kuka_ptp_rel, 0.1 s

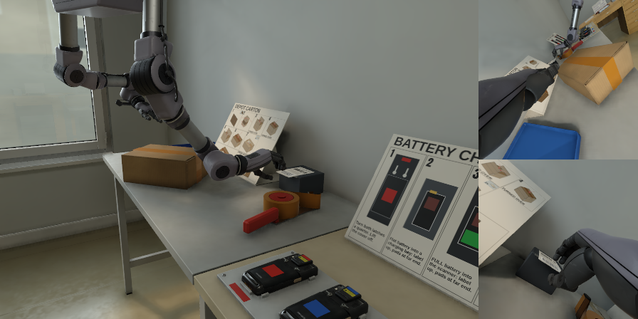R joints -21 9 64 41 45 -19, 307 -437 89, 67 -32 -67, 61 -29 74, 29, tips 15 25 124, 22 68 125, 5 70 125, -13 70 122, -33 70 109. L joints -2 19 88 72 -89 -93, 349 231 154, 0 -28 -96, 0 96 -28, 30, tips 56 -104 75, 30 -143 98, 5 -153 102, -20 -144 97, -44 -122 85. Torso joints 712. Base. Camera -661 -986 434, 78 56 -26, 58 -81 1

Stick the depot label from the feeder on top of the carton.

R: PTP_REL {A1 2.05, A2 0.28, A3 -2.63, A4 -0.66, A5 0.13, A6 1.00}
R: GRIP(29.9)
L: PTP_REL {A1 -0.18, A2 0.02, A3 0.11, A4 0.03, A5 0.04, A6 0.00}
L: GRIP(29.5)
